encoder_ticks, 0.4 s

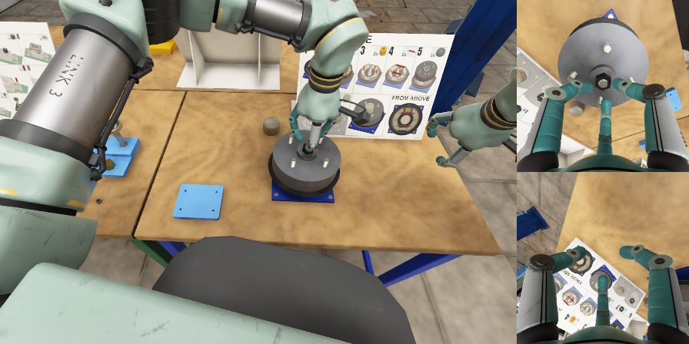R joints 86 57 -80 111 -145 104 93, 552 -326 166, 41 -9 -91, -26 94 -21, 56, tips 0 -36 146, 31 18 146, -31 18 147. L joints 109 6 -113 85 -94 85 -129, 508 -18 156, 1 0 -100, -100 -7 -1, 32, tips 0 24 146, 17 -16 146, -24 -7 146. Torso joints 399. Base. Head 13 54. Camera 98 15 564, 57 13 -81, 22 -97 0
3023,2702,1133,3314,395,3226,3104,56,0,-36,146,31,18,146,-31,18,147,3286,2119,765,3017,978,3021,584,32,0,24,146,17,-16,146,-24,-7,146,399,0,0,2048,2194,2660

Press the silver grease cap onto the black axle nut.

3023,2702,1134,3314,395,3226,3103,56,0,-36,146,31,18,146,-31,18,146,3299,2120,770,3014,987,3035,573,42,0,29,146,25,-15,147,-26,-14,147,398,0,0,2048,2195,2660
